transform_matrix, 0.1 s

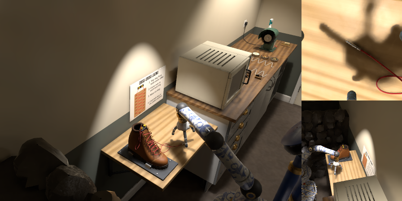R 539 -221 873, -11 -19 -98, 46 86 -21, 142, tips 0 -82 147, 71 41 146, -71 41 147. Base. Camera 128 1117 2038, 38 -75 -54, -88 -48 5
matrix: -0.884 0.455 -0.106 0.539 0.467 0.864 -0.187 -0.221 0.006 -0.215 -0.977 0.873; gripper: 0.142; thumb: 0.000 -0.082 0.147; index: 0.071 0.041 0.146; middle: -0.071 0.041 0.147
base: 0.000 0.000 0.000

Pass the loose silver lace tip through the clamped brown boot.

gripper: 0.138; thumb: 0.000 -0.074 0.147; index: 0.063 0.037 0.147; middle: -0.064 0.037 0.147
